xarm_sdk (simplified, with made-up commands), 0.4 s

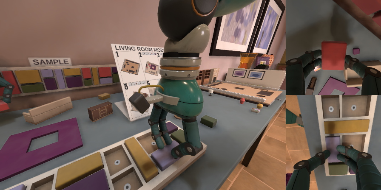R 353 -95 52, 1 -1 -100, 92 39 0, 14, tips 0 -15 144, 12 15 145, -12 15 145. L 588 456 84, 1 0 -100, 81 -58 1, 52, tips 0 35 145, 12 -34 147, -12 -34 146. Base. Camera 197 -14 226, 93 -14 -33, -15 -99 0
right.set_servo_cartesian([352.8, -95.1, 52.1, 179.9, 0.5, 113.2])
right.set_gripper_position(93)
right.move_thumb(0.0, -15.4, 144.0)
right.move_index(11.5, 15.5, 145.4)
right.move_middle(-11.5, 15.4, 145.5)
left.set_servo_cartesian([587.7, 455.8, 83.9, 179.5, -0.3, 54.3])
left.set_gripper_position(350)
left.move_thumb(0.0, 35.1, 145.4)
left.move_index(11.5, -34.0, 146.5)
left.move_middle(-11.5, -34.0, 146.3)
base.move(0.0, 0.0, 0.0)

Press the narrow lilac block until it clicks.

right.set_servo_cartesian([352.6, -95.5, 37.6, 179.9, 0.5, 113.3])
right.set_gripper_position(21)
right.move_thumb(0.0, -11.0, 143.2)
right.move_index(11.5, 12.6, 144.6)
right.move_middle(-11.5, 12.3, 144.5)
left.set_servo_cartesian([587.9, 455.7, 83.7, 179.7, -0.2, 54.3])
left.set_gripper_position(252)
left.move_thumb(0.0, 18.5, 142.2)
left.move_index(11.5, -21.0, 144.4)
left.move_middle(-11.5, -21.0, 144.3)
base.move(-0.1, 0.0, 0.0)
